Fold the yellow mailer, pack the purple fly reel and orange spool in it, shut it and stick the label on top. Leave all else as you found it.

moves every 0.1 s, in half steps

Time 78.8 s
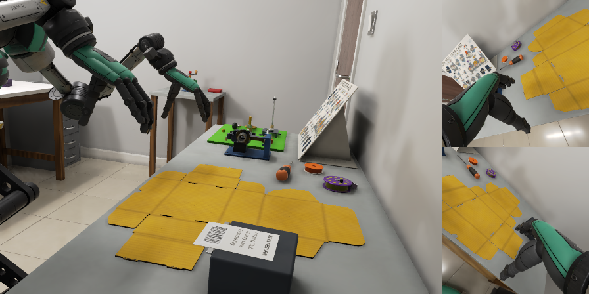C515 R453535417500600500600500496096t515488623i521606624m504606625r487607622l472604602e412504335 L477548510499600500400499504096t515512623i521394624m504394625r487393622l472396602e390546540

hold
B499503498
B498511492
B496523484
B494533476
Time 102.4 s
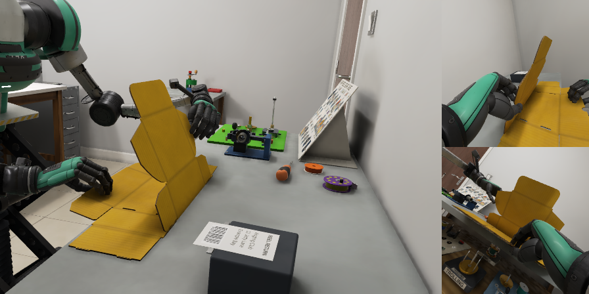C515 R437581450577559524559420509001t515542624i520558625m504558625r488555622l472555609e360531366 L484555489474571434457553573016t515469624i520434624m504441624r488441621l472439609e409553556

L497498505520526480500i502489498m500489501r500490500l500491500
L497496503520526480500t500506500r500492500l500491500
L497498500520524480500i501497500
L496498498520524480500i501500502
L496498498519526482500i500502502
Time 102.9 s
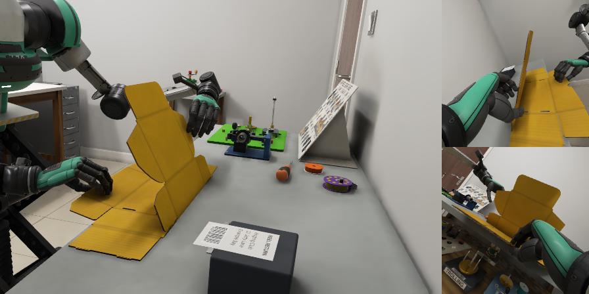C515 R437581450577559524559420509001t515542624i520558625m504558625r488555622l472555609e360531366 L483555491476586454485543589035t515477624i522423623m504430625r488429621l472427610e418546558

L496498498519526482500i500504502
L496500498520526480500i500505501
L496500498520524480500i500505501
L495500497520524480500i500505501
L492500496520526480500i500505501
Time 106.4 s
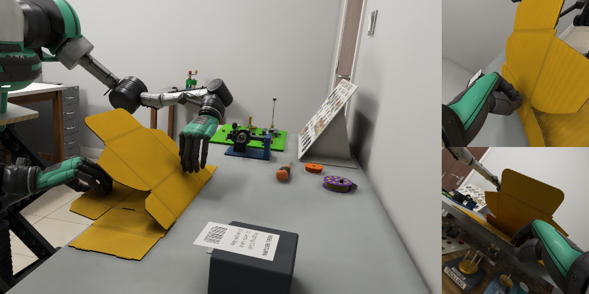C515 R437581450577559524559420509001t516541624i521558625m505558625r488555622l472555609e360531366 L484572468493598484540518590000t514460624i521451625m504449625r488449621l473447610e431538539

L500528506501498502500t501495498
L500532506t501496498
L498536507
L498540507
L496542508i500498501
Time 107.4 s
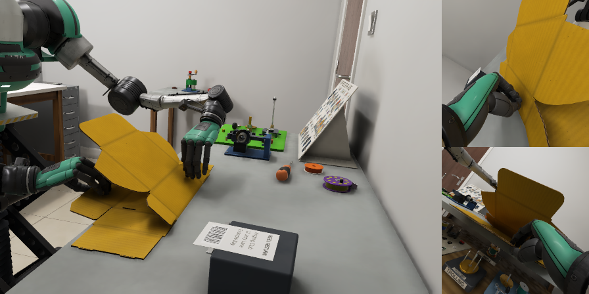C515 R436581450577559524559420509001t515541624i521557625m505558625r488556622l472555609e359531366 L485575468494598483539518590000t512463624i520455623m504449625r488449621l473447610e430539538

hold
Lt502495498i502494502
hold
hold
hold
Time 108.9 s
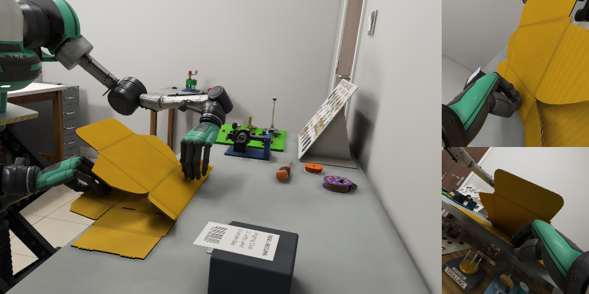C515 R437581450577559524559420509001t515541624i522557625m505558625r487555622l472555609e359531366 L485576468494598483539518590000t512462624i521454623m504449625r488449621l473447610e430539538

Lt501497499
Li502494503
hold
hold
Li501494502
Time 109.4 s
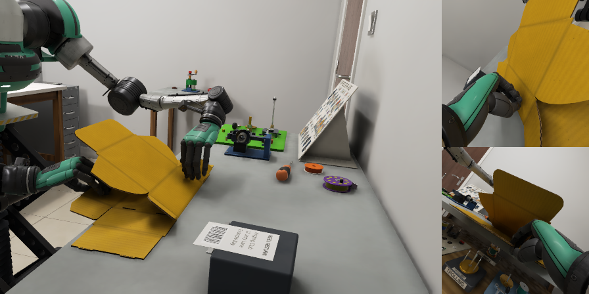C515 R437581450577559524559420509001t515541624i522557625m505558625r487555622l472555609e359531366 L485576468494598483539518590000t512462623i521454623m504449625r488449621l473447610e430539538

hold
hold
hold
hold
hold
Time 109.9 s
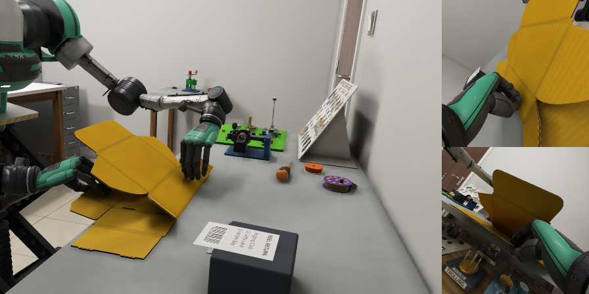C515 R437581450577559524559420509001t515541624i522557625m505558625r487555622l472555609e359531366 L485576468494598483539518590000t512462623i521454623m504449625r488449621l473447610e430539538

hold
L495530507
L497532505
L498536507
L500538506
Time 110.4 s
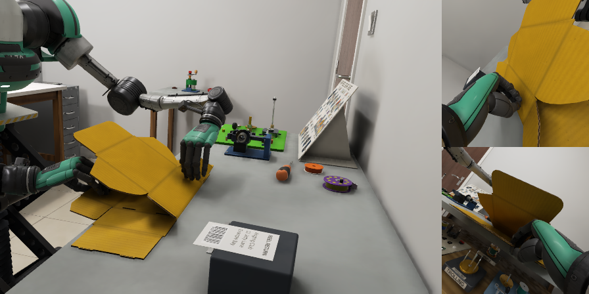C515 R436581450577559524559420509001t515541624i522557625m505558625r487555622l472555609e359531366 L485576468494598483539518590000t512462623i521454623m504449625r488449621l473447610e430539538

hold
hold
Li502493503
hold
hold
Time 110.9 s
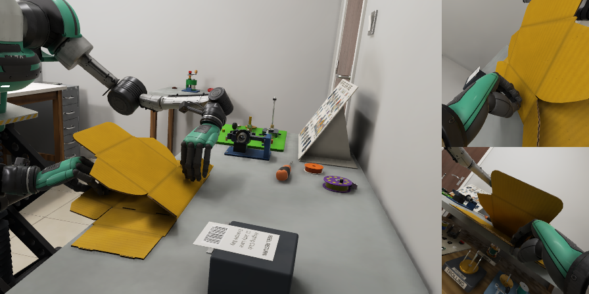C515 R437581450577559524559420509001t515541624i522557625m505558625r487555622l472555609e359531366 L485577468494598483539518590000t512462623i521455622m504449625r488449621l473447610e431539537

hold
Rt504516494i499493498r500496498
hold
hold
hold
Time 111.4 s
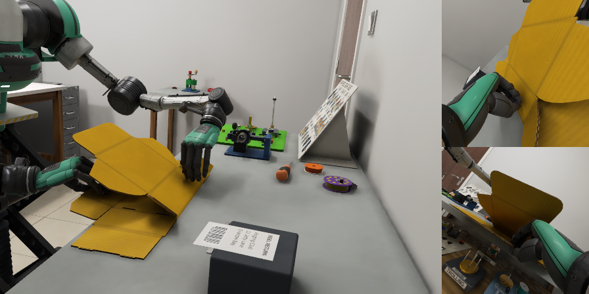C515 R437581450577559524559420509001t516541624i521557625m505558625r487555621l472555609e359531366 L485577468494598483539518590000t512462623i521455622m504449625r488449621l473447610e431539537

hold
hold
hold
hold
hold
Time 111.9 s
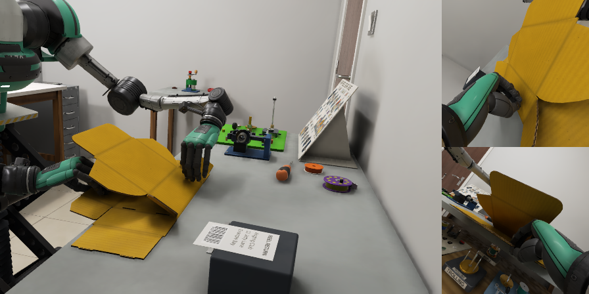C515 R437581450577559524559420509001t516541624i521557625m505558625r487555621l472555609e359531366 L485577468494598483539518590000t512462623i521455623m504449625r488449621l473447610e431539537

hold
hold
hold
hold
hold
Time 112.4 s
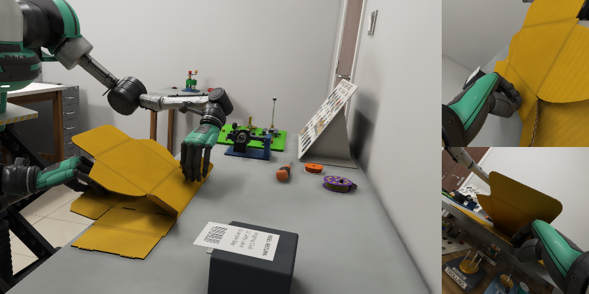C515 R437581450577559524559420509001t516541624i521557625m505558625r487555621l472555609e359531366 L485577468494598483539518590000t512462623i521454623m504449625r488449621l473447610e430539537

hold
hold
hold
hold
hold
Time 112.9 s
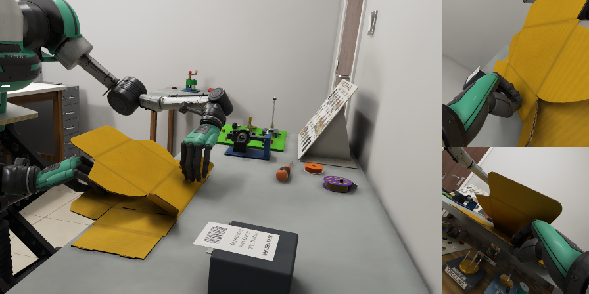C515 R437581450577559524559420509001t516541624i521557625m505558625r487555621l472555609e359531366 L485577468494598483539518590000t512462623i521454623m504449625r488449621l473447610e430539537

hold
hold
hold
hold
hold
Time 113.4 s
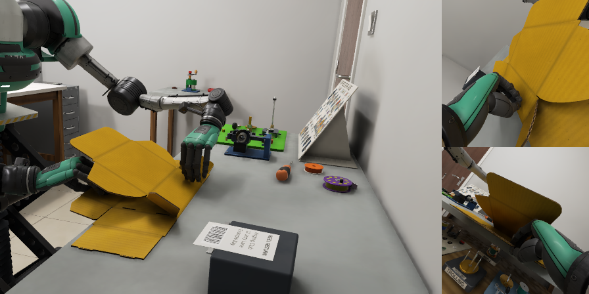C515 R437581450577560524559420509001t516541624i521557625m505558625r487555621l472555609e359531366 L485577468494598483539518590000t512462623i521454623m504449625r488449621l473447610e430539537

hold
hold
hold
hold
hold
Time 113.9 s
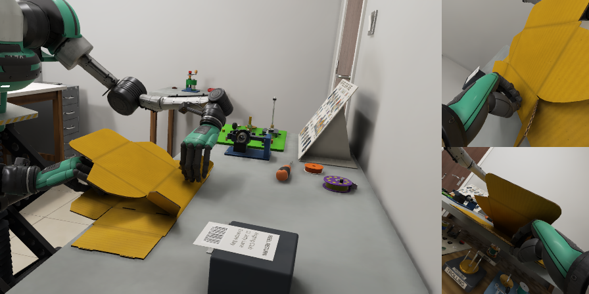C515 R437581450577560524559420509001t516541624i521557625m505558625r487555621l472555609e359531366 L485578468493598483539518590000t512462623i522454623m504449625r488449621l473447610e430539537

hold
hold
hold
hold
hold
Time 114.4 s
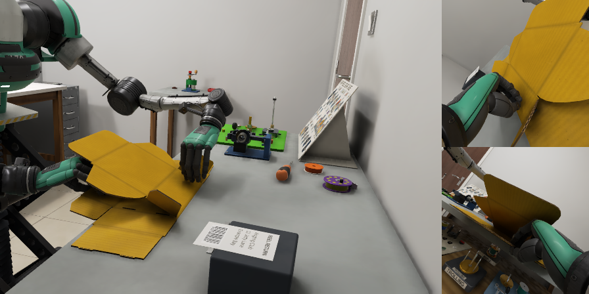C515 R437581450577560524559420509001t516541624i521557625m505558625r487555621l472555609e359531366 L485578468493598483539518590000t512462623i522454623m504449625r488449621l473447610e430539537

hold
Rt502516494i499492497
Li501494502
hold
Rt504523490i499489496m500490496 L496516508t502497499
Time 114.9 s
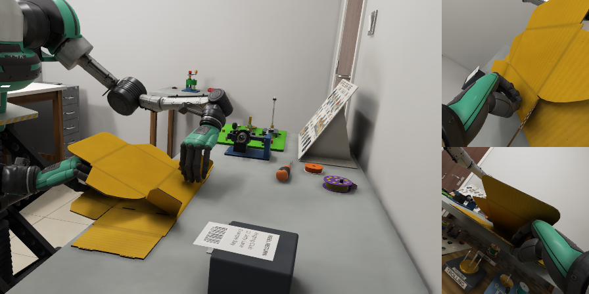C515 R437581450577559524559420509001t515541624i521557625m505558625r487555621l472555609e359531366 L485578468493598483539518590000t512461623i522453622m504449625r488449621l473447610e430539537

Rt505532483i499484493m500488494r501495498 L490486513503496500500i501495503
Rm500487494 L487462516
Ri499483493r501494498 L498456510500496500500t502496499i500498501
R504504499501500510500 L510468502t503482493i499508497m500504498
R507496496504500523500 L520482496498498501500t505470484i498516492m501508495
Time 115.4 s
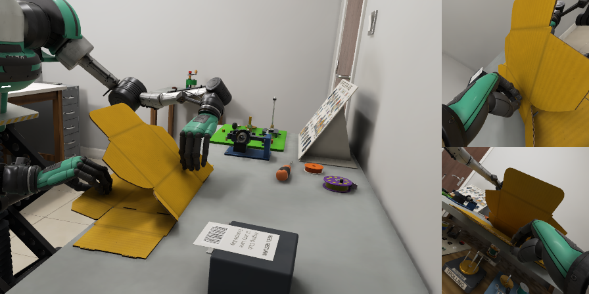C515 R437581450576560525560420509000t515543623i521557625m504558625r487555621l472555609e359531366 L485570470494599484537517591000t514458622i522450625m504449625r488449621l473447610e430539540

R512488495506498532500 L525490492498496501500t504471485
R513484494507498536500 L531494490498492501500t503482491i500511495m500506497
R512484495508498538500 L533498490497490500500t504491496i505507497m500504498
R513482494508498538500 L538500489496486501500t503500500i505503500m499501500
R515482496508498538500 L539502488494484502500t501506501i500498501m500499500
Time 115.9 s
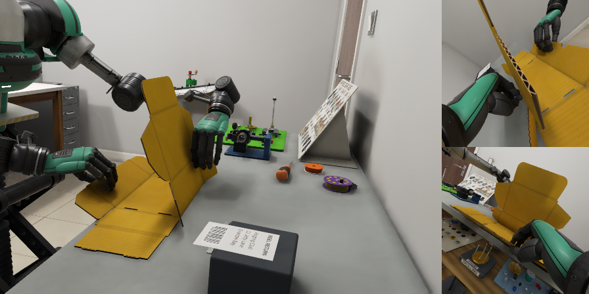C515 R439576449556577530579439506000t516543623i521557625m504557624r487554621l472555609e359523361 L493569468494598481530520594000t514453621i523449625m504448625r488449621l473447610e434535536

R516484497507498539500 L542502491493482501500t500506501m499500500
R516484497508500540500e526460491 L543504495492480499500t500504501m500501500
R517486496508500540500e532458491 L541506499490478501500t500500501i500501500
R519488497508500540500e535458494 L539510503488478502500t502484494i499509496m501505497
R520490496509500542500 L535512507488480502500t505471485i497517492m501508495
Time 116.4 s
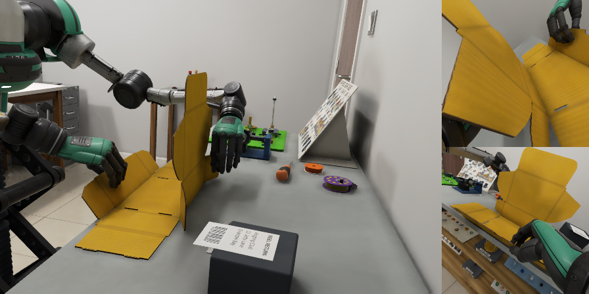C515 R443573448528589537595468504000t516543623i521556625m504556624r487554621l472555609e365513359 L504570466496596473512528595000t514457622i523449625m503449625r488449621l473447610e435533533

R520490496509500542500 L529510509487482500500t505469482i497518490m501509494
R520492496508500540500 L523514515487484500500t504480489i498512494m501506496
R520494496508500540500 L519512516487488500500t504489495i502508497m501505498
R520496496508502540500 L511506509t503498499i502502500m501502500
R520496496508502538500 L503502503497498500500t500507502i499496502m500500501
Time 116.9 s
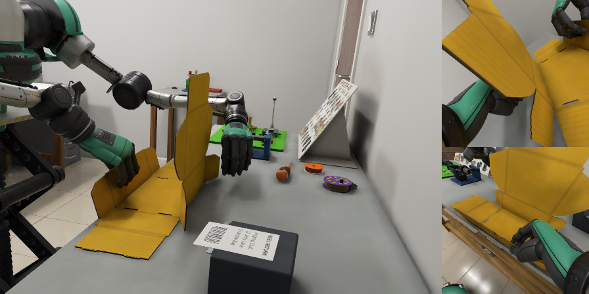C515 R447571447497590543600502503000t516543623i521556625m504556624r487553621l472555609e374504360 L509573469499593463500537593000t513451620i524452624m503448625r488449621l473447610e434533534

R520498496508500538500 Lt500507502
R517498499504500533500e544468518
R508498504487502516500e537476516
R501498507472502498500e531484515 Lm501501499
R496498508467502489500t504531483m501490495r501495498 Lt501492497i499505498m501503498
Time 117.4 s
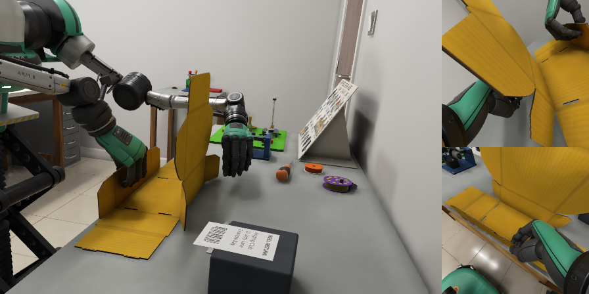C515 R450570447482591538598520501000t516543623i521556625m504555624r487553621l472555609e384497364 L509573469500593462500538593000t513458621i523449626m503448626r488449621l473447610e434534534

R498498507466502487500 Lt503479489i499512494m501507496
R499500508466502487500 Lt505469482i498518491m501510495
R499502508470500489500 Lt503479489i498511494m501507496
R500502506481500493500 Lt501491496i499504499m501505498
R498500501 Lt501499499i502500501m501503499
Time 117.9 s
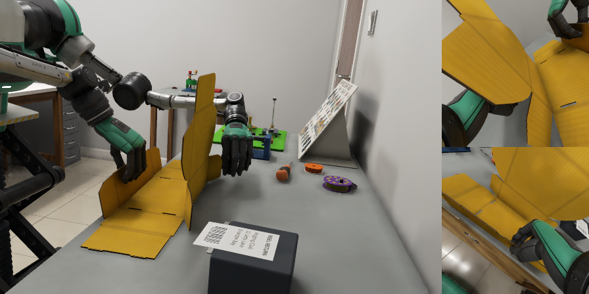C515 R450570448493599513600508496000t515542623i521556624m505555624r487552621l472555609e391496369 L509573469500593462500538593000t514450619i525454623m504448625r488449621l473447610e434534534

Lt498509502i499494503m500501500
Li499495502
R502504499t504527486i499487494m500492496r501497499
R503514500t503522490i499490496m500494497
R506524500498498501500t502517493i499493497m500495498r500498499 Lt499501501i499502500
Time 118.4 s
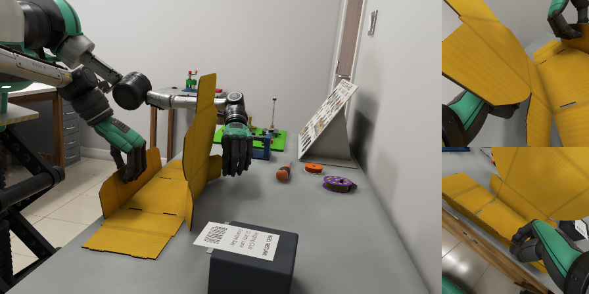C515 R450571448493599513600507496000t515542623i522555624m504554624r488552621l472555609e391497369 L509573469500593462500538593000t513457620i524448626m504449625r488449621l473447610e434534534

R506532500t502514495i499496499m500497499 Lt501486495i498510496m501505498
R506540500498498501500t501515494i499496499m500499500r500501500 Lt503473486i497517491m501509495
R507544499498498501500t500514494i500497499m500500501r500501501
R507540499t500513495r500501501 Lt502485492i500510496m500506497
R506536498498498501500t500512496i500497499 Lt503493496i505505499m500505497
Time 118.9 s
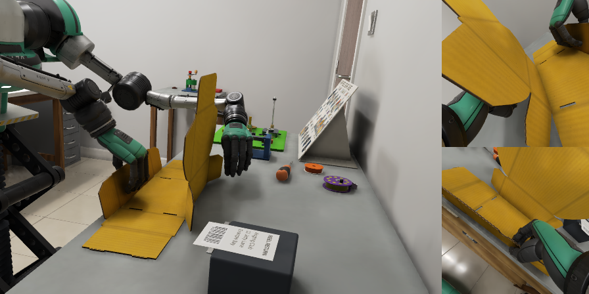C515 R452577448493599512600507498000t516541624i521555624m504554624r488552621l472555609e392500370 L509573469500593462500538593000t509453619i518452624m504447626r488449621l473447610e434534534

R506532498500498500500 Lt502502500i505500501m500503499
R504524499t499511496i500498499 Lt500507502i500495502m500501499
R502516499 Li500495502
Rt499510496e504498505 Li500497501
Rt499510497 Li499500500m501501500
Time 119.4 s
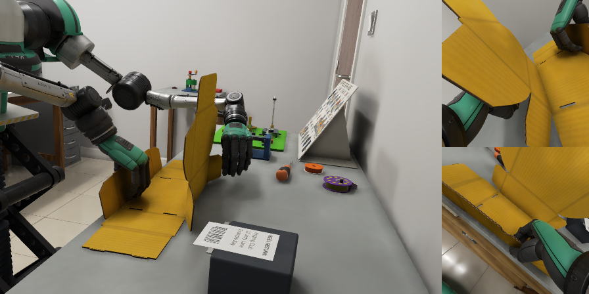C515 R453580448494599512600506499000t516541624i521556623m504554624r488552621l472555609e393501371 L509573469500593463500537593000t512458620i523449626m503448625r488449621l473447610e434534534

Rt499509497i499497500m500499499 Lt500493497i499505498m501503499
R502512499500500503500t500515495i499494499m500498499r500499500 L502502499t503478490i498513494m501507497
R502516499501498510500t502527487i499488496m500494497r501497499 Lt505469483i497518491m501510495
R503518497503498516500t503534481i499483493m500492496r501496498 L505504509498496501500t503479490i497510495m501508496
R503522497503498519500i499483492 L514514535494486505500t502490495i498501499m501507496
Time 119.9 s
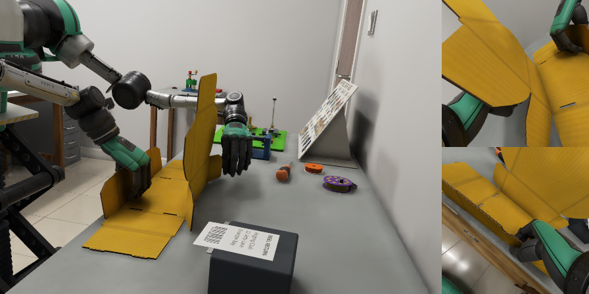C515 R453580448490599513599510500000t516542624i520555624m504554623r488551621l472555609e394500371 L509573469500593462499538593000t511451618i521458622m504446627r488449621l473447610e434534534

R502524499501500517500t503534481 L521526561489476512500t501499499i500497501m500506497
Rt504534480i501484493m501494498r500498499 L520528573486472514500t500507502i500493503m499504498
R497524497500500506500 L511526569486472514500t500507502i501494503m500503499
L495522559488472513500m500503499
R497522500 L483518548489474512500
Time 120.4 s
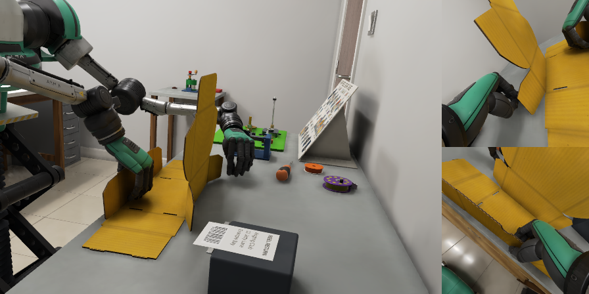C515 R453581447484598514599516500000t518542623i524554624m504553623r488550620l472555609e394500372 L512578486500588452473546585000t511455620i522451625m504447626r488449621l473447610e428541544

L488510526494486508500
L498504507497496503500
Lt499502501i500501500
L502502499
hold
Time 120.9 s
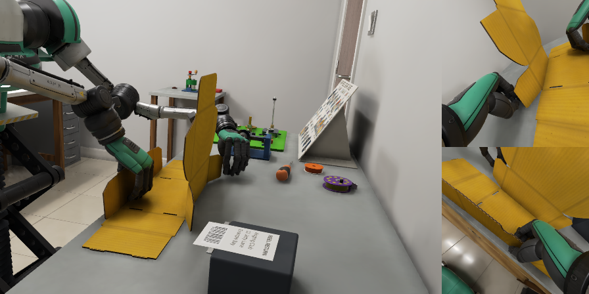C515 R453581447484598514599516500000t518542623i524554624m504553623r488550620l472555609e395500372 L510579489501586449466548581000t511458621i523451625m504448626r488449621l473447610e423545547

hold
Lt499500501i499501500
hold
L506504500
hold
hold
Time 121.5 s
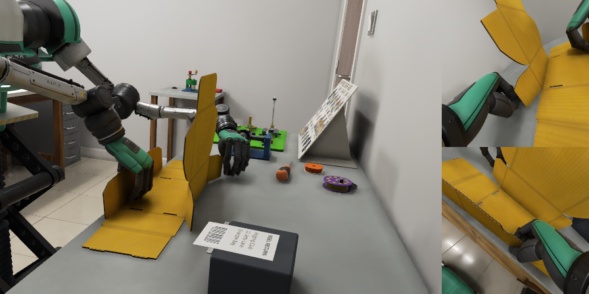C515 R453581447484598514599516500000t518542623i524554624m504553623r488550620l472555609e395500372 L510579489501586449466548581000t511458622i522452625m504448626r488449621l473447610e423545547

R496524501 L486504502498504507500t500499500
R494526500 L469506503498510513500i499500500
L461506507496514517500
L461504507496518517500
L465502506498518510500i500502499r500504500l500504500
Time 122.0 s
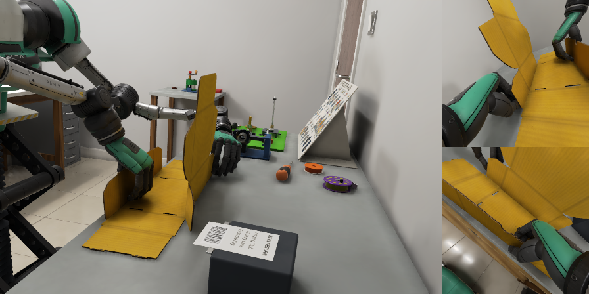C515 R453581447484598514599516500000t518542623i524554624m504553623r488550620l472555609e394500372 L500580490486584448470547583000t511457622i521451625m504448626r488449621l473447610e422545548

L469500503497516500500t502488496i499508497m501505498r500501500l500500499e492504515
L470498502496514495500t504475488i499515493m501508495
L470498502495514494500t506467482i498519490m501511494r500498500
L462498495496512485500t507470483
L451500489496510477500
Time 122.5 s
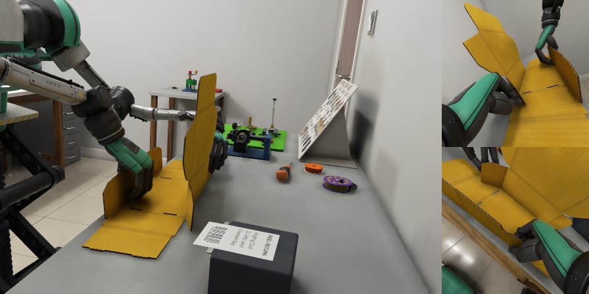C515 R453581447484598514599516500000t518542623i524554624m504553623r488550620l472555609e394500372 L491579490487584447484551584000t510450620i520459622m503445627r488449621l473447609e418548552

L448500482498506473500t508474485i499511494m502514493
L450502475499502472500t507477487i499509495m502513493
L455506457499492477500t506484492i500504498m501511495
L464506439500482487500t504492496i501501500m500508496
L479504432499478496500t502500500i501497502m499506498
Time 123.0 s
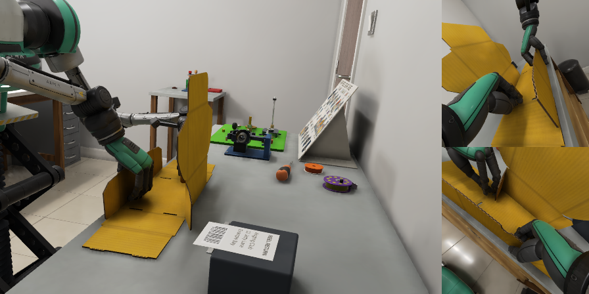C515 R453581447484598514599516500000t518542623i524554624m504553623r488550620l472555609e394500372 L479580479507584447489554584000t511450620i522457623m504445627r488449621l473447609e401557555

L495502436499476498500t501506502i500493503m500504499
L507502447497480500500i500495502m500503499
L512500461498484501500
L510502478
hold
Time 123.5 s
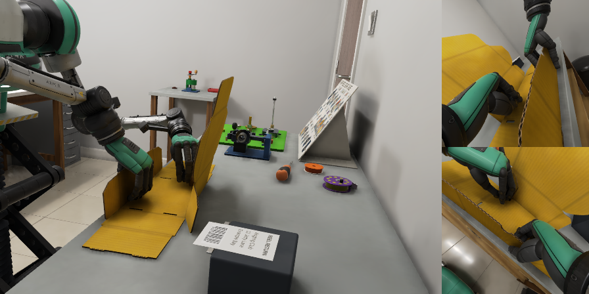C515 R453581447484598514599516500000t518542623i524554624m504553623r488550620l472555609e394500372 L480579469514584447478554581000t511453621i522454624m503446627r488450621l473447609e397560550

hold
hold
R493526498 L499504530500514500500i501497501
R493528498 L495504559500530500500
L500502584500536500500
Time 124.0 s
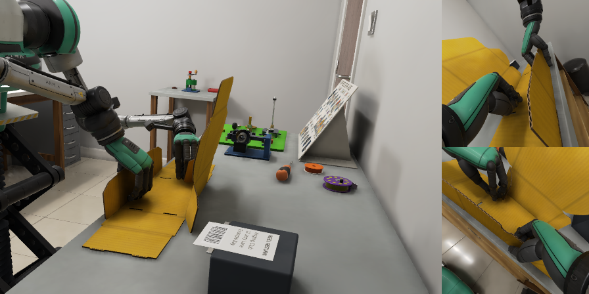C515 R453581447484598514599516500000t519542623i524554624m504553623r488550620l472555609e394500372 L479580477507584446489555583000t511453621i522454624m503446627r488449621l473447609e399559553

L505500595500534500500i501497501
L503500605501534502500
L494502607501532502500
L472502594501528502500t501503500
L447502574500520500500
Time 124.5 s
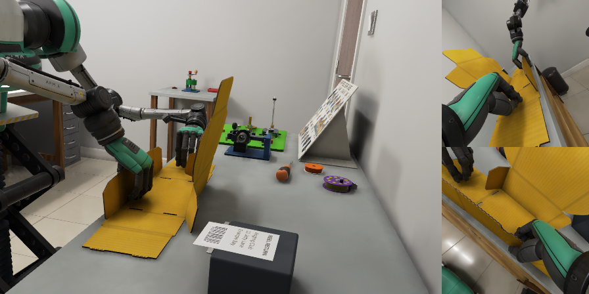C515 R453581447484598514599516500000t519542623i524554624m504553623r488550620l472555609e394500372 L475579502493584446511555583000t511454621i522455624m503446627r488449621l473447609e405552562

L421502549501512502500
L404502529501506502500i502496501
L399502514
L408504500
L435502466m500502499
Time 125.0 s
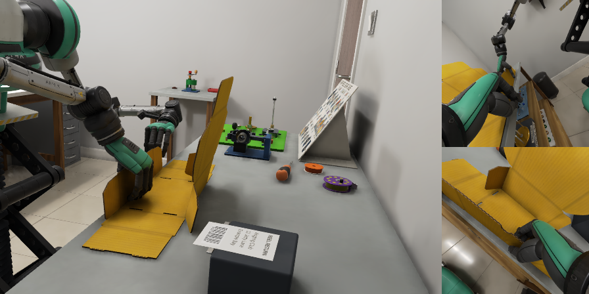C515 R453581447484598514599516500000t519542623i524554624m504553623r488550620l472555609e394500372 L451580507492584446514554583000t511454620i522456623m503446627r488449621l473447609e384554573

L471502438
L514502446
L546500471
L562500487
L565502487m501502499
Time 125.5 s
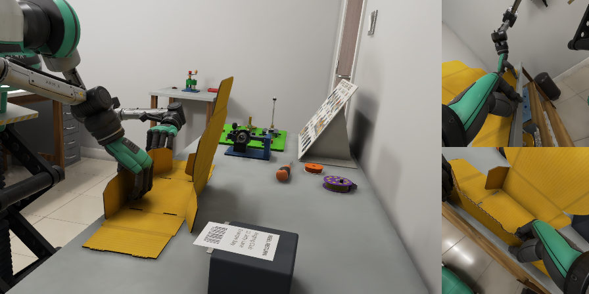C515 R453581447484598514599516500000t519542623i524554624m504553623r488550620l472555609e394500372 L457580497491584446514555583000t511454620i522456623m503447627r488449621l474447609e389556568

L564502480
L565500471t500502501l499500501
L564500467m500503499
L557502462
L528502440500502500500
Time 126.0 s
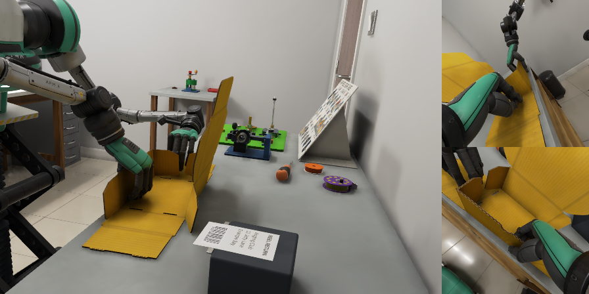C515 R453581447484598514599516500000t519542623i524554624m504553623r488550620l472555609e394500372 L472580489490584446514555582000t510455621i522456623m504448627r488449621l473447610e405554559

L498500418500506500500
L481502425502510499500
L480500446502514499500
L479502466500514500500
L482498479498512501500
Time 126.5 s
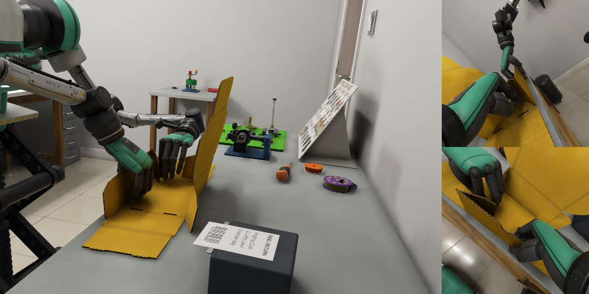C515 R453581447484598514599516500000t519542623i524554624m504553623r488550620l472555609e394500372 L467580474485584448524554581000t510455621i522457623m503447627r488449621l473448610e408555551

L497472505500494500500
L514446532500478500500
L521442561500480500500
L521454574498488501500i502493503m500501499
L519474568498492501500t501504501i502492503m500500499r500498500l500498500
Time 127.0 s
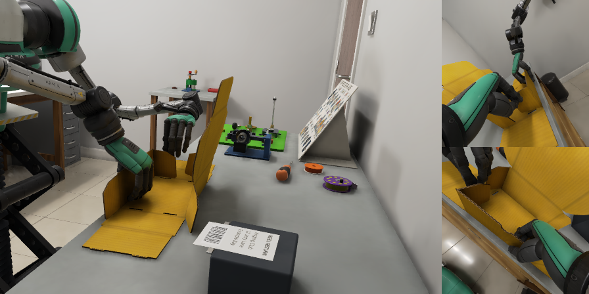C515 R453581447484598514599516500000t519542623i524554624m504553623r488550620l472555609e394500372 L470567486492584446514555583000t511455621i523453625m503447627r488449621l473448610e405554559

L516490552497494503500t501507501i502491503m500498499r500496500l500496500
L512498542496494501500t500512501i500490501m500493499r500491500l500490500
L512502539496492501500t500506502i499495501m500496500r500495500l500495500
L513502537497492500500t501508502i500489501m500492500r500492500l500494500
L513502537497492500500t502504501i499495499m500496500r500496500l500496500
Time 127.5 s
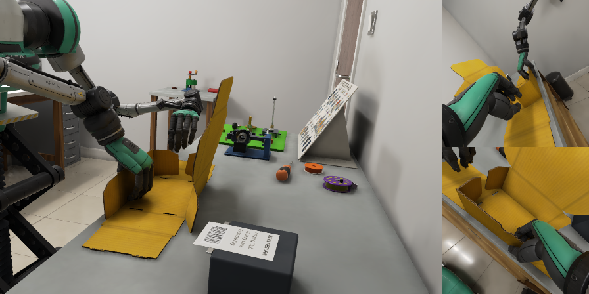C515 R453581447484598514599516500000t519542623i524554624m504553623r488550620l472555609e394500372 L473566497495582443508557581011t512467623i524440627m503440626r488440621l473439610e402553564

L511502538497492500500t502507501i499492499m500493500r500493500l500493500
L511504538497492503500t502501501i498499499m501499500r500499500l500498500
L510504536497492503500t501505501i499494500m501495500r500494500l500494500
L510506536496492501500t501502500i499498500m500498500r500497500l500497500
L508508538497492500500t501507500i499493500m500492500r500492500l500492500
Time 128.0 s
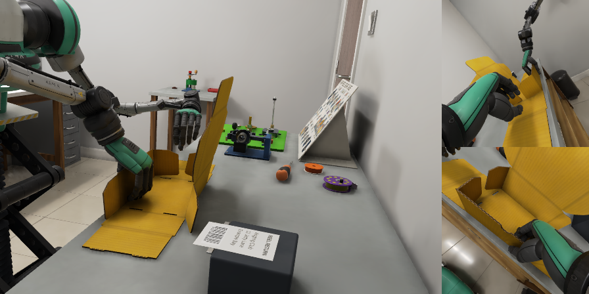C515 R453581447484598514599516500000t519542623i524554624m504553623r488550620l472555609e394500372 L475567507499580440501560580023t514472624i522434626m504434626r488433621l473432610e399553567

L508508538497492500500t501501500i499499500m500499500r500499500l500499500
L507510536497490500500t501505500i499495499m500494499r500495500l500494500
L504512536496492501500t501501500i500499499m500499499r500499500l500499500
L505512537496492501500t501507500i500493499m500493500r500493500l500493500
L507514536496492501500t500502500i500498500m500498500r500498500l500498499
